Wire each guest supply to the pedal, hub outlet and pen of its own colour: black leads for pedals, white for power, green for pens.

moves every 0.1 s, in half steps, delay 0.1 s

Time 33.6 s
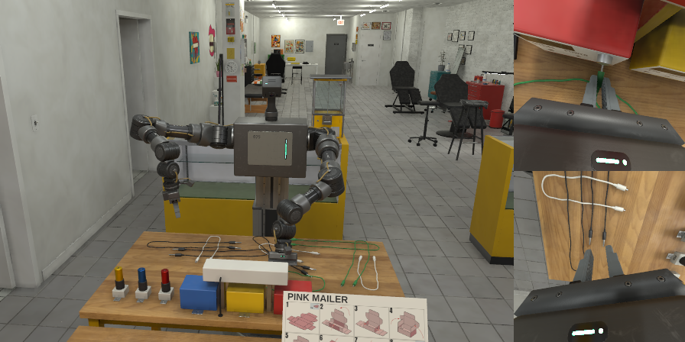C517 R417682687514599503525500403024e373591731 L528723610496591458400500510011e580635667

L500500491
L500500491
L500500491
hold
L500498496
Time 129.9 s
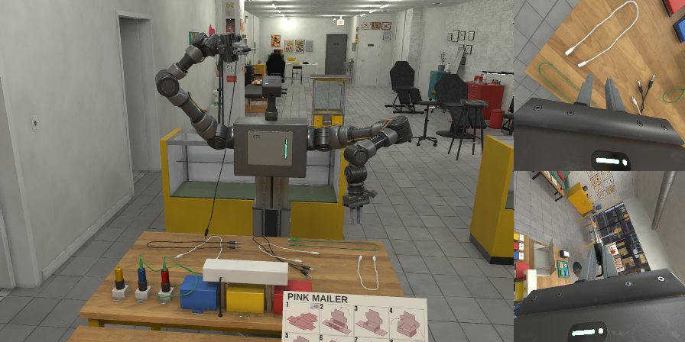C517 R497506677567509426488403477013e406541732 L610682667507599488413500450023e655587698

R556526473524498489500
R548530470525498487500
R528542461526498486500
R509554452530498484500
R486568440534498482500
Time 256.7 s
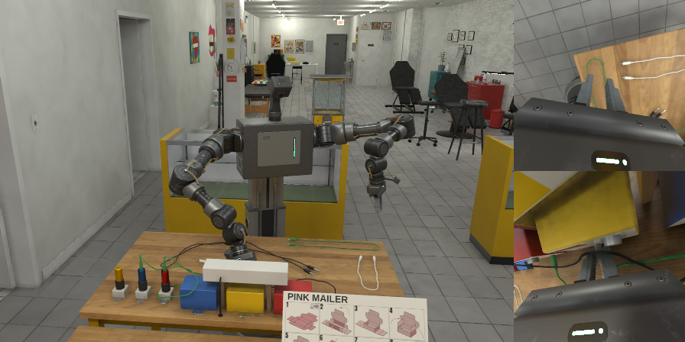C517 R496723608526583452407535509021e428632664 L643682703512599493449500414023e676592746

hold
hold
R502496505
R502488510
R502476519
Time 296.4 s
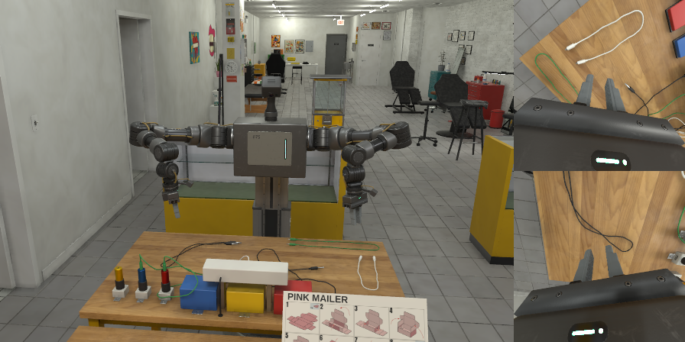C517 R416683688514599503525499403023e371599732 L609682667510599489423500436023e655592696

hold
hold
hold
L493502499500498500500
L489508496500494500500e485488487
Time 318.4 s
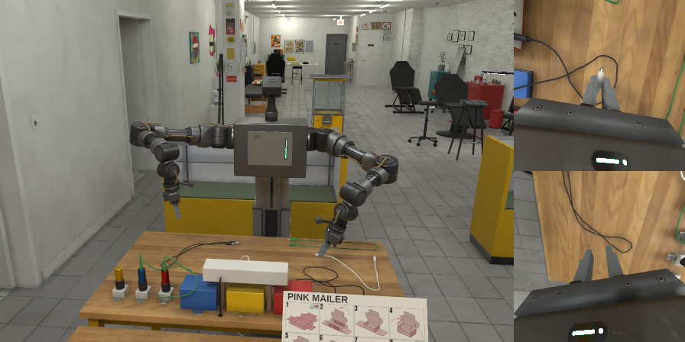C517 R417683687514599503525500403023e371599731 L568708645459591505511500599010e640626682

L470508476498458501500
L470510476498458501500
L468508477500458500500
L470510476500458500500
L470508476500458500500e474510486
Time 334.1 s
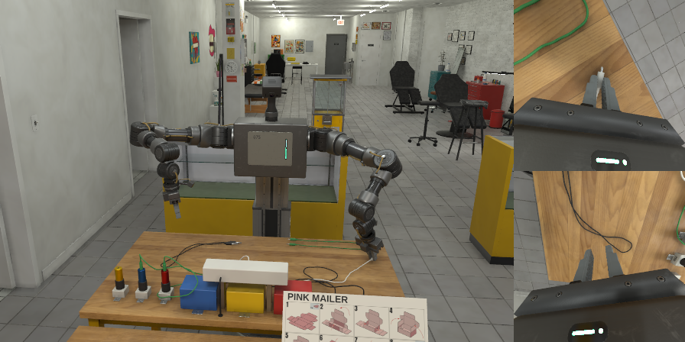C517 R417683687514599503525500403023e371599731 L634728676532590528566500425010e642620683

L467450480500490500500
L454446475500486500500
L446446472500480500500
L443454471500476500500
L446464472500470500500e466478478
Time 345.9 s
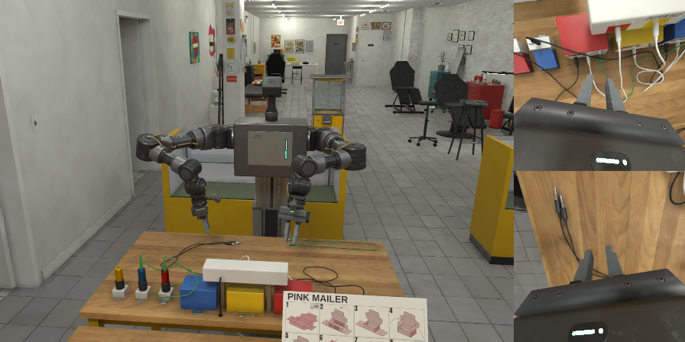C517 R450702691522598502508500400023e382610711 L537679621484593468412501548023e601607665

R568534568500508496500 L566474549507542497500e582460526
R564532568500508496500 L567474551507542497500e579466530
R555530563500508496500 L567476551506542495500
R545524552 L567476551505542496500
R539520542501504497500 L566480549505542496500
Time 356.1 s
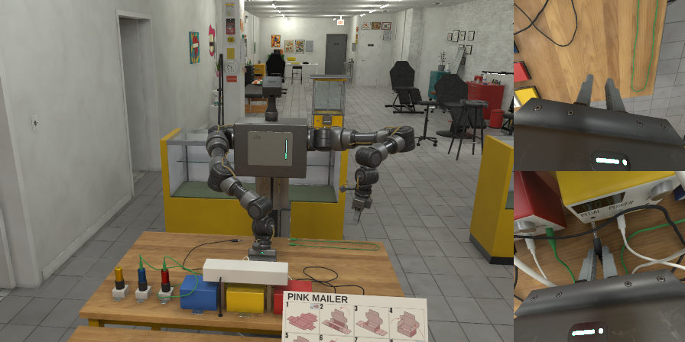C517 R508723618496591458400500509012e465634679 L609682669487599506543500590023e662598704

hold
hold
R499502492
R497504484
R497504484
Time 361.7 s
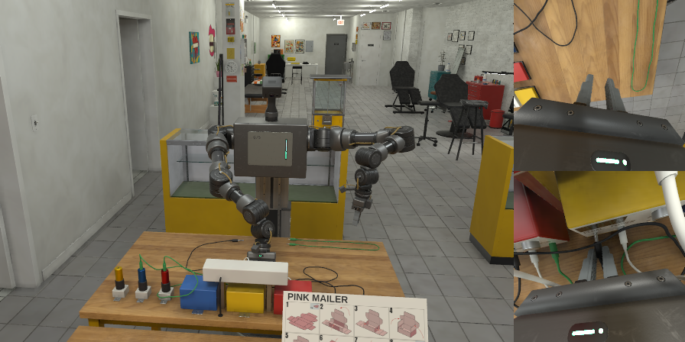C517 R507723613496590456400500510012e466640681 L609682669487599506543500591023e661597703

hold
hold
hold
hold
R501498502
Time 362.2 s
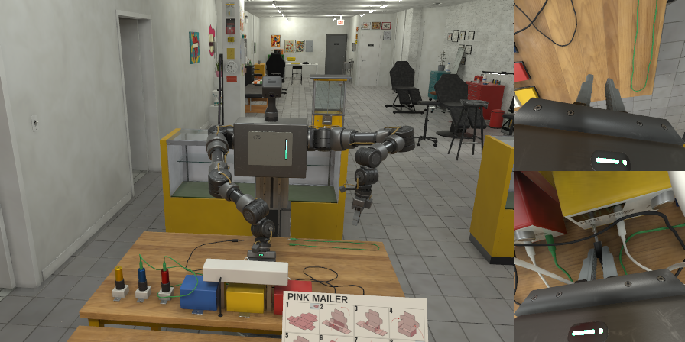C517 R507724615496591458400500510012e464641681 L609682669487599506543500590023e661597703

R502496504
R503488503
R503480501
R504474498
R506470499
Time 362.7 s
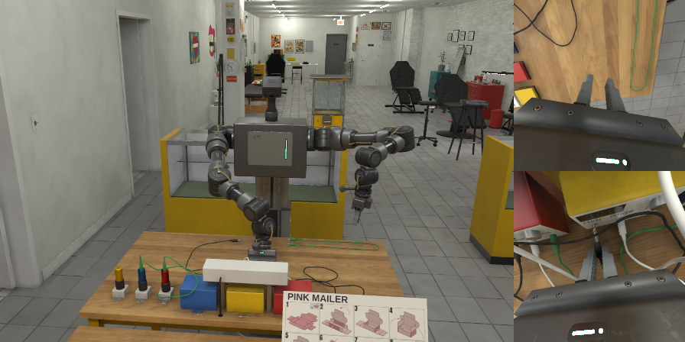C517 R508721616496591458400500510012e464639681 L609682669487599506543500591023e661597703

R506466499
R506468499
R504476500
hold
R498506501
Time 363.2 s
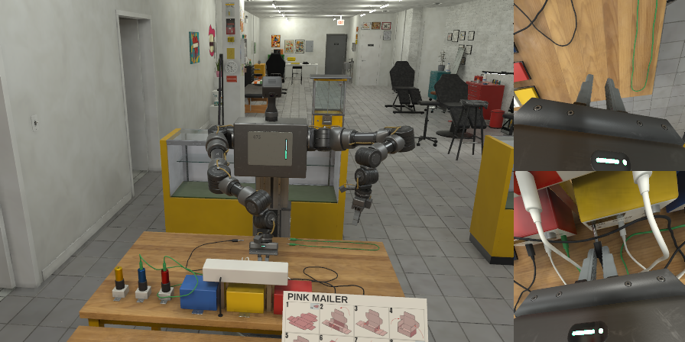C517 R510714615496591458400500510012e464636680 L609682669487599506543500591023e661597703

R496520500
R494532501
R492538501
R492536501
R494530501
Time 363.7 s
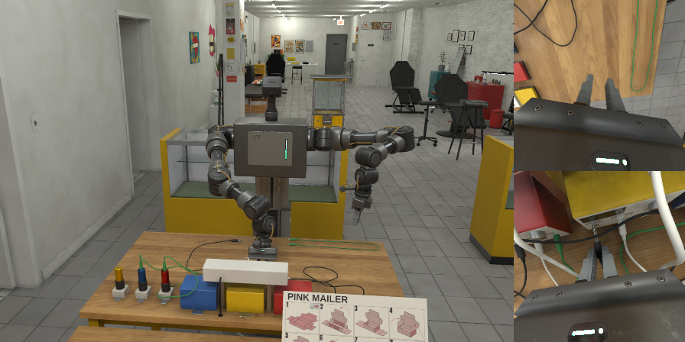C517 R508722616496591458400500510012e464640681 L609682669487599506543500591023e661597703

R496518500
hold
hold
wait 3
R500500496
R499500492
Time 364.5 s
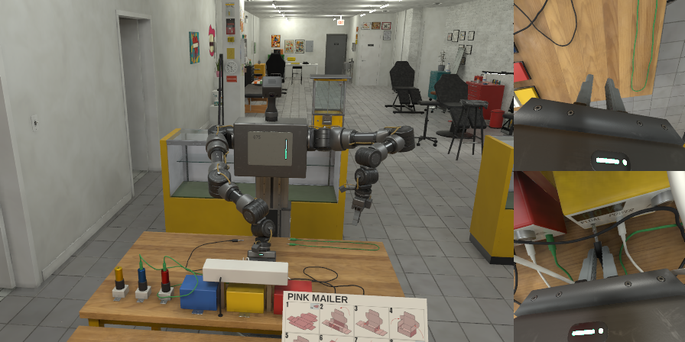C517 R508724615496591458400500510012e464642681 L609682669487599506543500591023e661597703

R500500489
R500500489
R500500491
R499500492
hold
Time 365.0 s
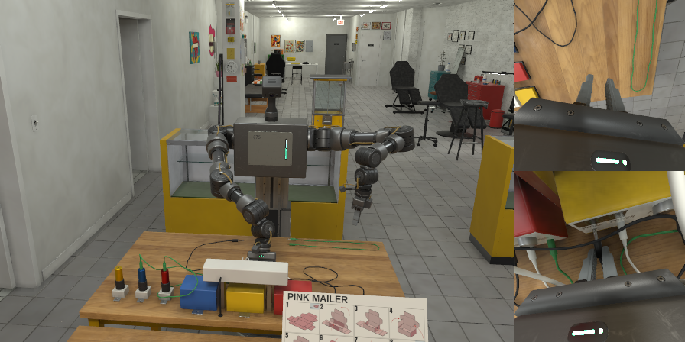C517 R507724613496591458400500510012e467641682 L609682669487599506543500590023e661597703

R499500494
hold
hold
R498500486
R498500477
R497500469
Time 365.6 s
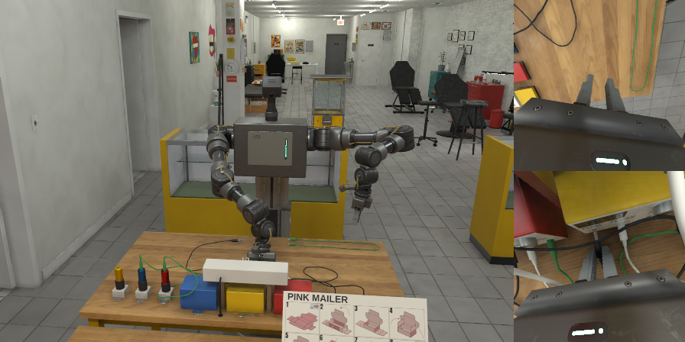C517 R507724613496591460400500510012e469641682 L609682670487599506543500590023e661597703

R497500460
R496500451
R494500443
R495502441
R496506451
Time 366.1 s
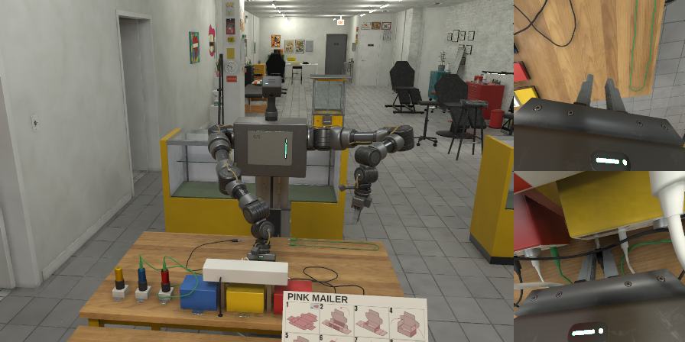C517 R507723608496592461400500510013e477639683 L609682670487599506543500590023e661597703

hold
R497508475
hold
hold
hold
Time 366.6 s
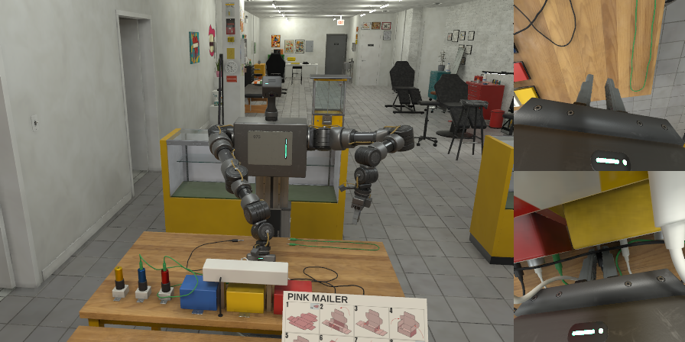C517 R507723606496592460400500510012e482639684 L609682670487599506543500590023e661597703

R499508483
R500508491
R499508498
R500508504
hold
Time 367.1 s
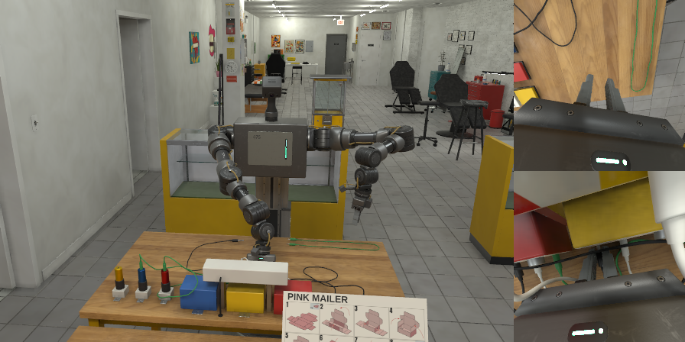C517 R507723606496591458400500510012e476639682 L609682669487599506543500591023e661597703

hold
hold
R502508504502500499511
hold
hold
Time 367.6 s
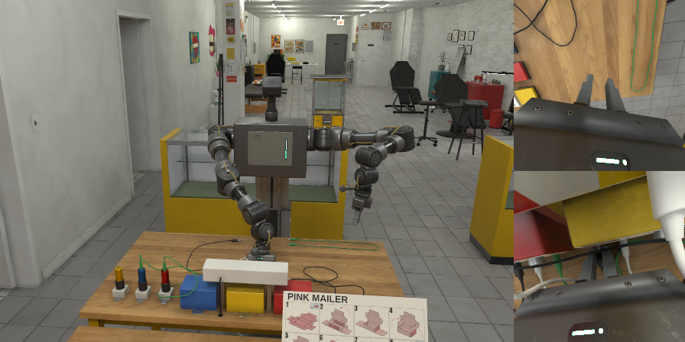C517 R507723607496590457400500510018e473640682 L609682669487599506543500591023e661597703

hold
hold
hold
R499500503
R500500504
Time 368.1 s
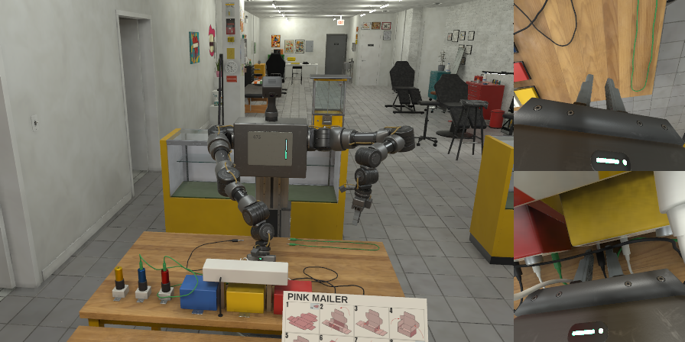C517 R507724607496591458400500510023e474640682 L609682669487599506543500591023e661597703

R500500509
R499500513
R498498514
R499498513
R500498511
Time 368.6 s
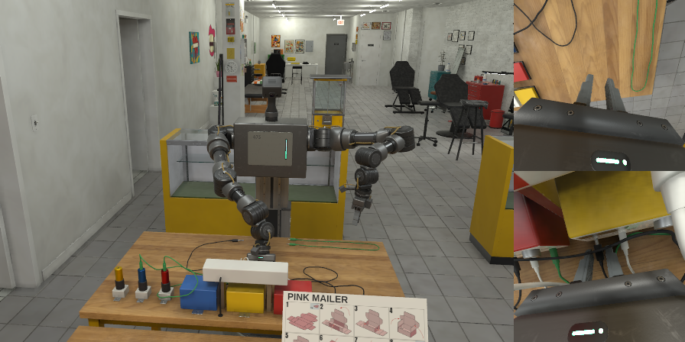C517 R507724610496591458400500510023e469641682 L609682669487599506543500590023e661597703

hold
R500500504
hold
R500500500500500500477
hold
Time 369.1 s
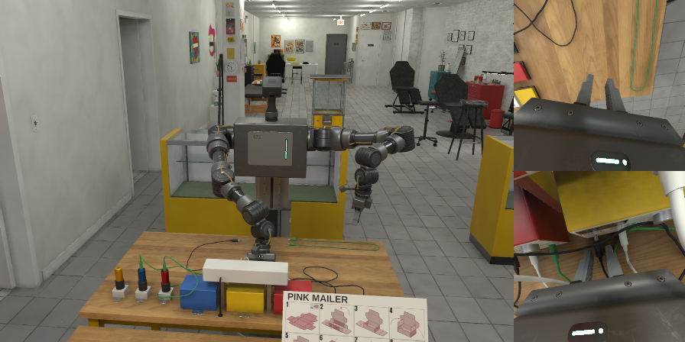C517 R507724611496591458400500510023e468641682 L609682669487599506543500591023e661597703

R500500500
hold
hold
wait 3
R499500492
R497500484
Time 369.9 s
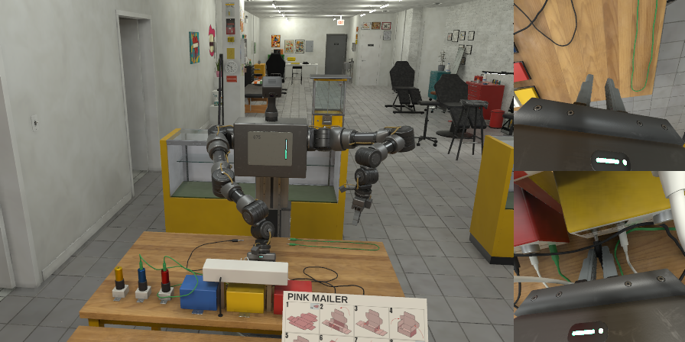C517 R507724611496591458400500510012e469641682 L609682669487599506543500590023e661597703

R497500475
R497500469
R495500460
R494502459
R497502469
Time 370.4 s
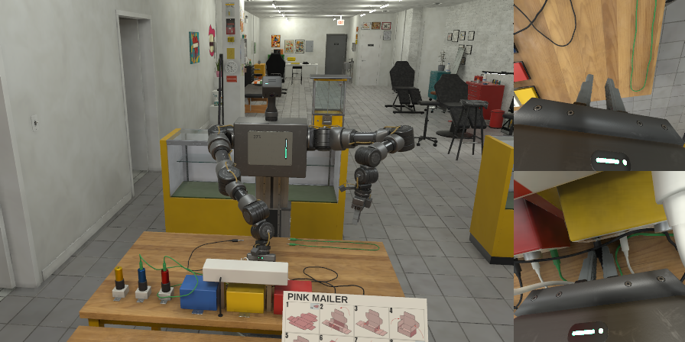C517 R507724608496592460400500510012e475640683 L609682670487599506543500590023e661597703

hold
hold
hold
R496502471
R497502469
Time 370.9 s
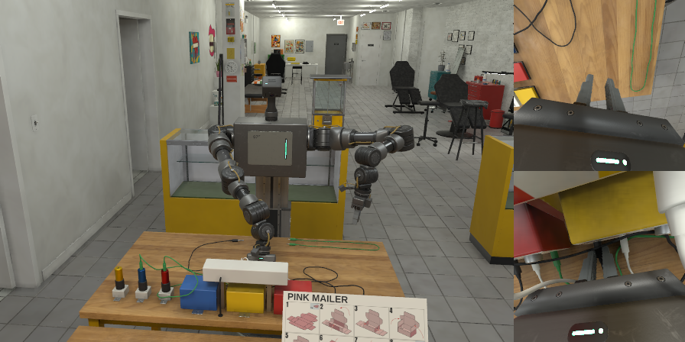C517 R507724608496592461400500510012e478640683 L609682670487599506543500590023e661597703

hold
hold
R497502479
R499502492e453500488
R500502500
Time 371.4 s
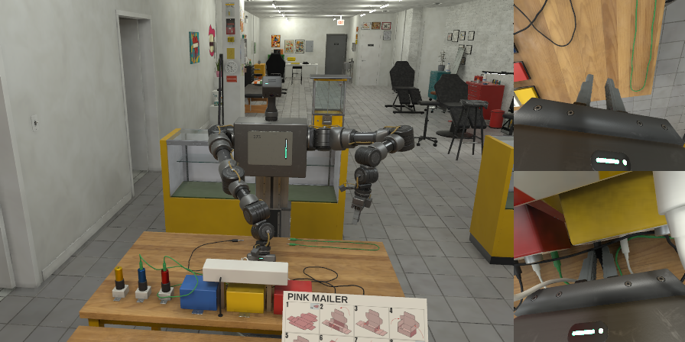C517 R507723608496592460400500510012e479640683 L609682670487599506543500591023e661597703

R500502504
R501502506
hold
hold
R501500506502500499511
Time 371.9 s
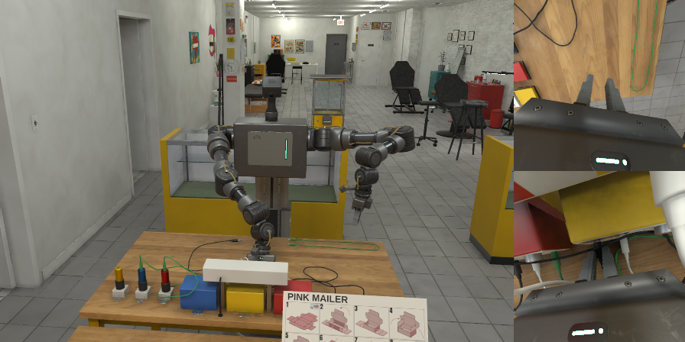C517 R507724608496590457400500510012e471640682 L609682669487599506542500591023e661597703

hold
hold
R500500504500500500500
hold
hold
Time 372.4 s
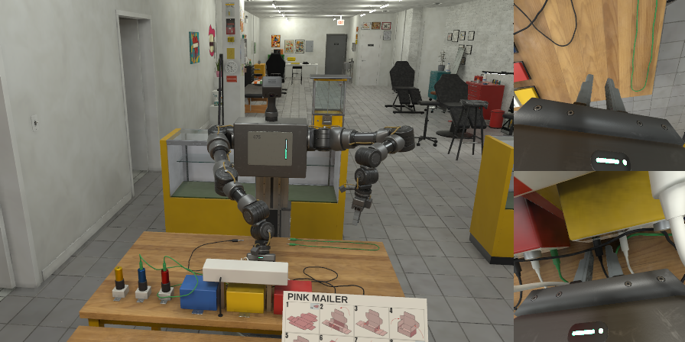C517 R507724609496590458400500510023e471640682 L609682669487599506543500590023e661597703

hold
hold
R500494504
R500486511
R500476520
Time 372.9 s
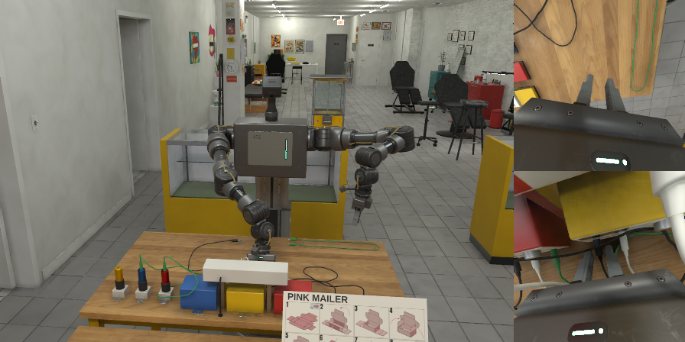C517 R507723610496590458400500510023e469639681 L609682669487599506543500590023e661597703

R497466528502498499500
R488454536503492501500
R476444544503484501500
R461438549504474500500e402468492
R447434548506468499500e391462497
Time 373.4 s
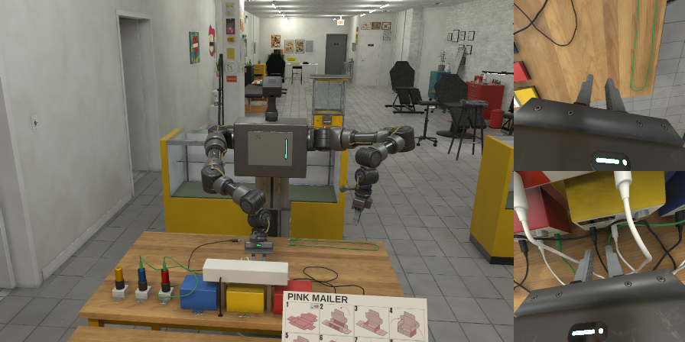C517 R503711619500591459400500499023e452634679 L609682669487599506543500591023e661597703

R437432550507462501500e387456503
R434432554507458501500e386452510
R434432554507458501500e392434514
R434434554507458501500e399420519
R433432555508458503500e406418525
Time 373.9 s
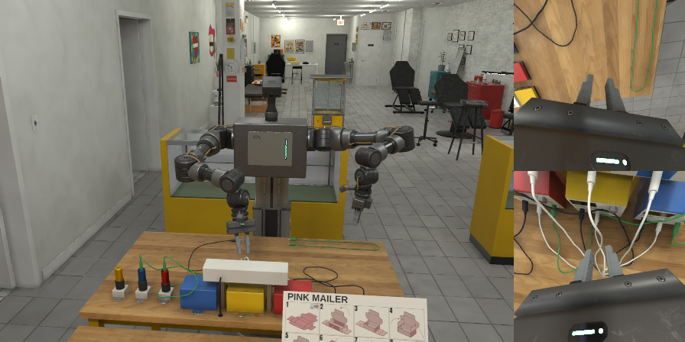C517 R488694632512593465406500466023e425620682 L609682669487599506543500591023e661598703

R431432556508458503500e413430531
R431432556508458503500e416444538
R432432553508458503500e424432541 Le500496500
R430438554507458506500e430434545
R431446556507458506500e435442549
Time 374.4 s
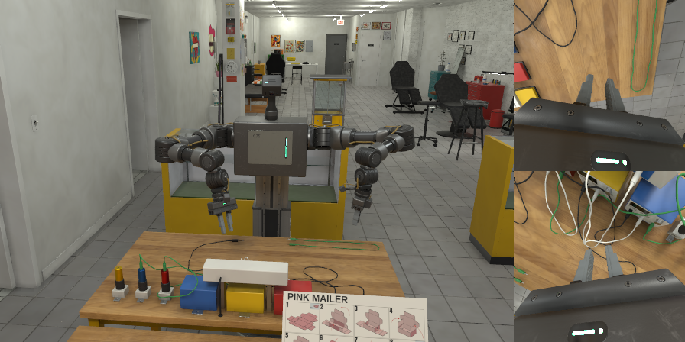C517 R471678645520595476424500435023e405604691 L609683669487599506543500591023e661598703

R434456554506458504500e439450550
R431476556506458504500e443458552
R430494554505458506500e445478549
R428510555505458506500e449498547
R431514551504458505500
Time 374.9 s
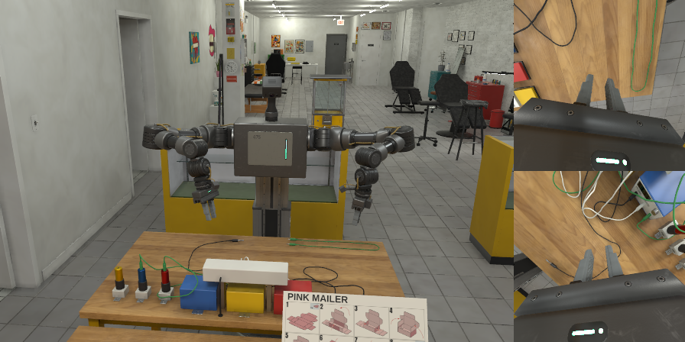C517 R456672658522597486449500414023e393596702 L609682669487599506543500591023e661597703

R430518554502458505500
R430518554503460507500
R430520554503460507500
R429518552501458508500e462496548
R431518551501458506500e469486547
